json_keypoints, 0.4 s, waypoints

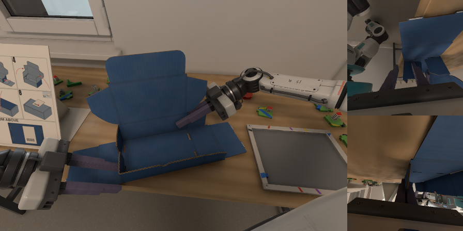R 477 -183 38, 7 88 -46, -99 13 9, 3. L 366 41 38, -10 -76 -64, 99 -13 0, 47. Base. Camera 145 -30 442, 65 -26 -71, -37 -93 0
{"right": {"points": [468.2, -289.1, 93.4, 488.0, -184.5, 36.8, 465.7, -181.6, 38.9]}, "left": {"points": [377.8, 131.8, 115.1, 399.2, 36.7, 37.6, 333.2, 45.1, 37.7]}, "base": [0.0, 0.0, 0.000]}

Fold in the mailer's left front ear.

{"right": {"points": [468.3, -288.4, 92.0, 486.0, -183.5, 35.7, 466.2, -181.0, 37.5]}, "left": {"points": [376.2, 85.8, 114.7, 375.4, -6.6, 37.5, 355.2, -4.2, 37.4]}}
